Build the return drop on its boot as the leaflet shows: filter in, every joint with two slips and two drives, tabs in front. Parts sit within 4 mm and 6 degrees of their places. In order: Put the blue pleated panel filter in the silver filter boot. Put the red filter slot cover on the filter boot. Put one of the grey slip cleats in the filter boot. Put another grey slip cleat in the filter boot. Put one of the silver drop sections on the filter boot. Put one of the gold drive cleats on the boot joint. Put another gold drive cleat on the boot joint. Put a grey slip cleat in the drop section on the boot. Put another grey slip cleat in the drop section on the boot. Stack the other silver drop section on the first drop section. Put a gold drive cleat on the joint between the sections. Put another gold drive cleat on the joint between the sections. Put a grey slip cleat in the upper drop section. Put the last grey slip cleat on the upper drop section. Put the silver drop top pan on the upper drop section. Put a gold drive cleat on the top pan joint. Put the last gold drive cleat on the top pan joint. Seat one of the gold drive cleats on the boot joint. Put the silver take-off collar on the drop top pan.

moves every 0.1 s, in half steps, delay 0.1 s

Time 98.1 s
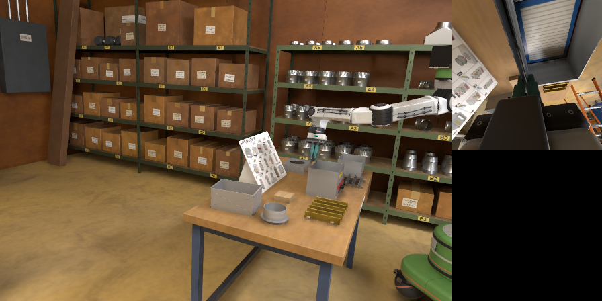C513 R622606678484594470588500453009e682538632

R492506490
R496504495500502500500
hold
hold
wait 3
R504516499500498500500
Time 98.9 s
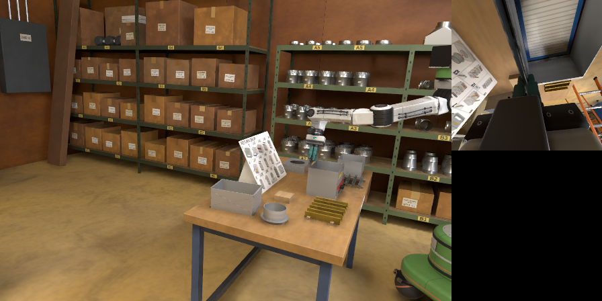C513 R620607676484594470588500452009e683539631

R505532496
R505538496
R502530499
R502518499
hold
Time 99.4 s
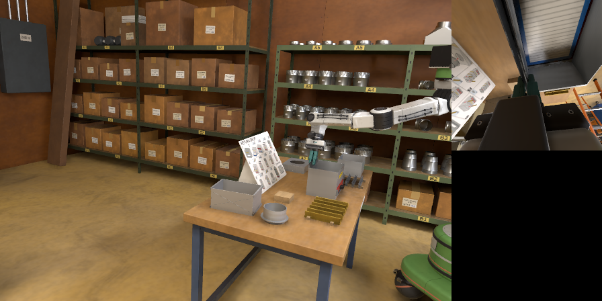C513 R621614676484594470588500453009e684543632

hold
R502500499499500498513
hold
hold
hold
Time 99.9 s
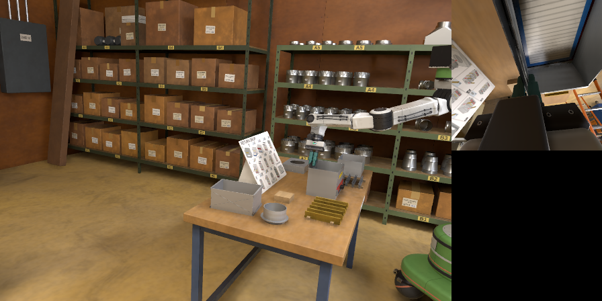C513 R621614676484594470588500453019e684543632

R500500500
hold
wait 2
R500476500
R503456501e495472491
R509454507
